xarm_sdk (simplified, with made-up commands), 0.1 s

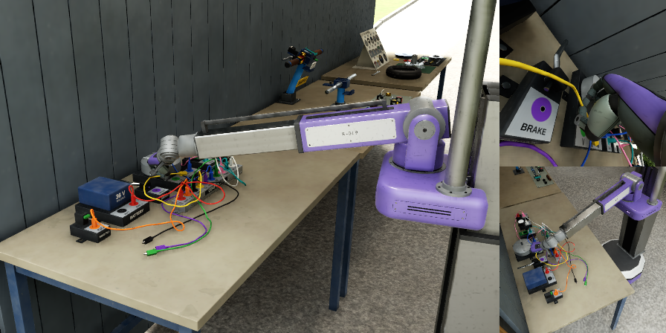R 916 -69 53, -4 -45 -89, 89 -41 17, 0, tips 18 40 104, 20 52 103, 7 32 72, -8 28 66, -17 30 58. Base. Camera 87 1556 805, 27 -89 -37, -95 -30 1
arm.set_servo_cartesian([916.4, -69.2, 53.3, 169.0, 24.6, 60.5])
arm.set_gripper_position(0)
arm.move_thumb(18.4, 40.2, 103.5)
arm.move_index(19.7, 52.4, 102.8)
arm.move_middle(6.8, 31.8, 72.4)
arm.move_ring(-8.0, 28.3, 66.2)
arm.move_little(-16.9, 30.3, 57.5)
base.move(0.0, 0.0, 0.0)

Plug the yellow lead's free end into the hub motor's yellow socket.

arm.set_servo_cartesian([911.1, -70.9, 85.4, 169.1, 24.7, 60.5])
arm.set_gripper_position(2)
arm.move_thumb(19.5, 51.1, 96.7)
arm.move_index(22.5, 42.1, 95.0)
arm.move_middle(6.8, 32.8, 70.5)
arm.move_ring(-8.0, 28.4, 64.0)
arm.move_little(-16.7, 31.3, 57.5)
base.move(0.0, -0.1, 0.0)
